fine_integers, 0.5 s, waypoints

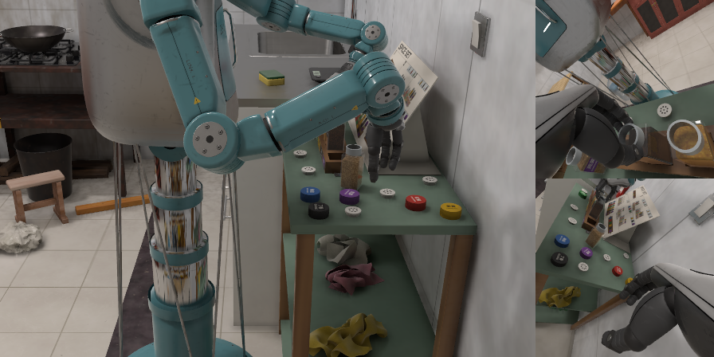R 422 -309 213, 0 0 -100, 50 86 0, 54, tips 15 12 124, 21 81 126, 4 81 125. L 407 248 134, 1 -1 -100, 85 53 0, 30, tips 15 -23 124, 21 -67 126, 4 -68 125. Base. Camera 187 -1385 680, 2 91 -41, 100 -2 1
42196,-30887,21276,-8181,-30306,29,5411,1516,1209,12432,2116,8100,12563,403,8141,12532,40713,24839,13424,15176,27418,-43,3022,1473,-2256,12446,2118,-6742,12582,395,-6813,12531,0,0,0

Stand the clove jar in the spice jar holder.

42176,-30870,21270,-8181,-30307,29,5383,1524,1274,12449,2113,8122,12564,406,8092,12538,40724,24828,12203,15133,27349,11,1529,1773,-4356,11946,2029,-5243,12161,475,-6231,12371,5,5,-3
